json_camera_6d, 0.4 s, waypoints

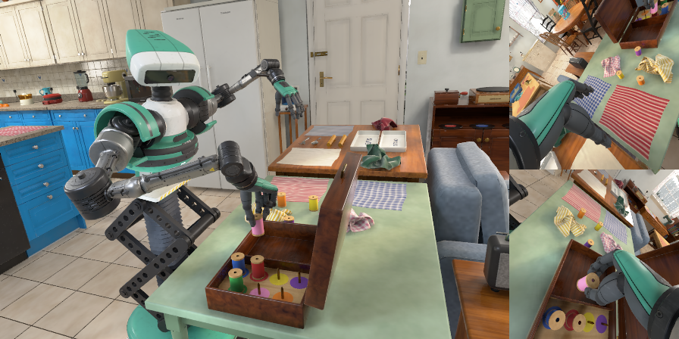R 7 126 923, 8 94 32, 54 -32 78, 24, tips 15 25 124, 25 64 126, 6 64 125, -10 42 56, -22 42 51. L 128 -222 1439, 9 94 32, -56 -22 80, 96, tips 15 12 123, 21 -106 124, 4 -106 125, -13 -107 122, -28 -104 102. Base. Camera 564, -9 -94 -32
{"right": {"position": [0.007, 0.126, 0.923], "rotation": [-0.840, -0.108, 0.532, 0.537, -0.316, 0.782], "gripper": 0.024, "thumb": [0.015, 0.025, 0.124], "index": [0.025, 0.064, 0.126], "middle": [0.006, 0.064, 0.125], "ring": [-0.010, 0.042, 0.056], "little": [-0.022, 0.042, 0.051]}, "left": {"position": [0.128, -0.222, 1.439], "rotation": [-0.826, 0.246, -0.507, -0.557, -0.215, 0.802], "gripper": 0.096, "thumb": [0.015, 0.012, 0.123], "index": [0.021, -0.106, 0.124], "middle": [0.004, -0.106, 0.125], "ring": [-0.013, -0.107, 0.122], "little": [-0.028, -0.104, 0.102]}, "base": [0.000, 0.000, 0.000]}

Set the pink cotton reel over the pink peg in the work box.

{"right": {"position": [0.002, 0.156, 0.833], "rotation": [-0.847, -0.101, 0.521, 0.524, -0.316, 0.791], "gripper": 0.009, "thumb": [0.018, 0.041, 0.120], "index": [0.022, 0.053, 0.122], "middle": [0.006, 0.060, 0.124], "ring": [-0.010, 0.042, 0.056], "little": [-0.021, 0.041, 0.051]}, "left": {"position": [0.128, -0.222, 1.439], "rotation": [-0.826, 0.246, -0.507, -0.557, -0.216, 0.802], "gripper": 0.096, "thumb": [0.015, 0.012, 0.123], "index": [0.021, -0.106, 0.124], "middle": [0.004, -0.106, 0.125], "ring": [-0.013, -0.107, 0.122], "little": [-0.028, -0.104, 0.102]}, "base": [0.000, 0.000, 0.000]}
